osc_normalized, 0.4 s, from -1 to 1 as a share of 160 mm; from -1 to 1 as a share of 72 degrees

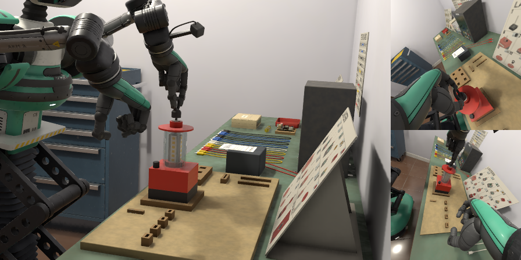R 447 -367 236, -15 8 -99, 48 88 -1, 15, tips 18 26 107, 17 68 108, 6 44 74, -10 41 66, -22 39 60. L 472 -45 272, 7 -1 -100, -10 -100 1, 19, tips 15 -23 124, 14 -69 125, 6 -45 63, -10 -42 56, -22 -42 51. Base. Camera 800 -1215 438, -23 95 -19, 97 24 4

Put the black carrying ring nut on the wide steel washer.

[0.000, 0.000, 0.000, 0.000, 0.000, 0.000, 0.67, 0.000, 0.000, 0.000, 0.000, 0.000, 0.000, 0.000, 0.000, 0.000, 0.000, 0.000, 0.000, 0.000, 0.000, 0.000, 0.002, 0.000, -0.015, 0.007, -0.001, 0.000, 0.92, -0.006, 0.004, -0.001, 0.000, 0.000, 0.000, 0.000, 0.000, 0.000, 0.003, -0.009, -0.004, 0.000, 0.000, 0.000, 0.000, 0.000, 0.000]
